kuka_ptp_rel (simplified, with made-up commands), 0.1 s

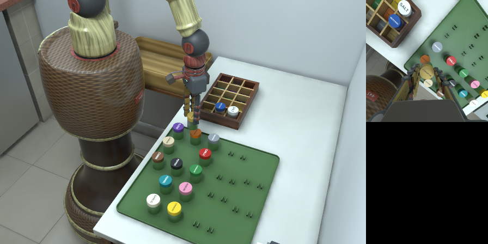R joints 13 9 41 106 -1 24 -54, 462 -105 888, 0 -1 -100, 66 -75 1, 39. Torso joints 262. Camera 763 -1011 1702, -26 70 -66, 94 35 0

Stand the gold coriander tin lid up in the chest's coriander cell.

PTP_REL {A1 -2.94, A2 -0.42, A3 0.15, A4 0.57, A5 -0.03, A6 -0.32, A7 2.96}
GRIP(35.6)
